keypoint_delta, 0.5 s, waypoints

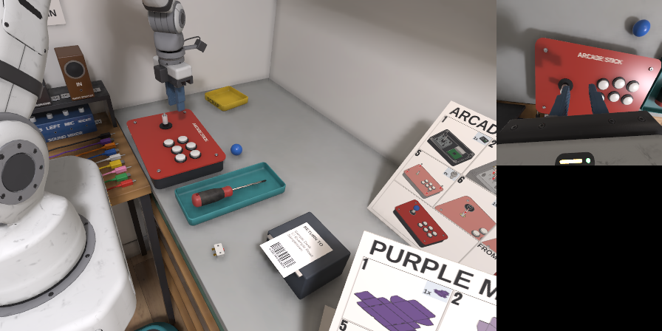R -176 422 771, 1 100 1, 69 0 -72, 32. Base. Camera 554, 4 63 77, 100 -6 0

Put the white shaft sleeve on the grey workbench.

R461506511499499500499500500 B500500500
